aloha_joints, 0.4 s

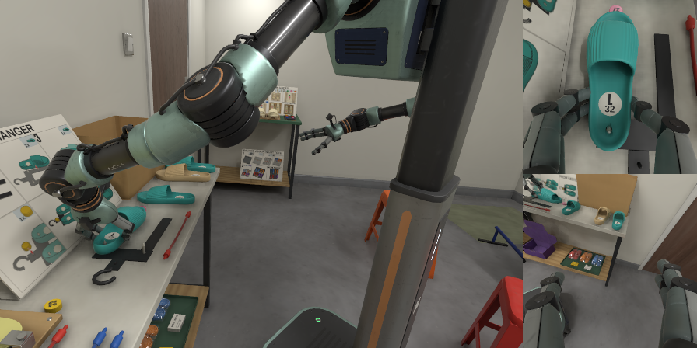R joints -33 47 106 110 -34 -8, 395 -278 144, 58 66 -49, 81 -56 20, 126, tips 0 -75 146, 12 74 147, -12 74 147. L joints -1 46 55 87 -61 -1, 414 523 23, 35 -38 -85, -75 -67 -1, 47, tips 0 33 145, 12 -32 146, -12 -31 146. Torso joints 804. Base. Camera -252 760 430, 61 -71 -34, -74 -67 7
[-0.021, 0.801, 0.959, 1.519, -1.069, -0.024, 0.37, 0.000, 0.033, 0.145, 0.012, -0.032, 0.146, -0.012, -0.031, 0.146, -0.568, 0.820, 1.849, 1.919, -0.589, -0.138, 1.00, 0.000, -0.075, 0.146, 0.012, 0.074, 0.147, -0.012, 0.074, 0.147, 0.804, 0.000, 0.000, 0.000]

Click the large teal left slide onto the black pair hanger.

[-0.010, 0.788, 0.942, 1.500, -1.072, -0.025, 0.27, 0.000, 0.006, 0.137, 0.012, -0.007, 0.140, -0.012, -0.015, 0.142, -0.565, 0.819, 1.854, 1.905, -0.589, -0.122, 1.00, 0.000, -0.075, 0.146, 0.012, 0.074, 0.147, -0.012, 0.074, 0.147, 0.803, 0.000, 0.000, 0.000]
